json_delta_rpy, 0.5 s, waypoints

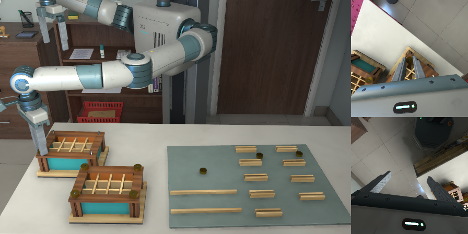R 453 -272 310, 0 0 -100, 0 100 0, 128. L 785 81 106, 0 0 -100, -12 -99 0, 24. Base. Camera 1204 1005 801, -66 -53 -52, -63 77 1

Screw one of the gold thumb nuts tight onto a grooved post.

{"right": {"position": {"x": 0.1, "y": -0.2, "z": -0.1}}, "left": {"position": {"x": 0.5, "y": -0.8, "z": -0.1}, "rotation": {"roll": 0.0, "pitch": 0.2, "yaw": -67.3}, "grip": 0.00}}
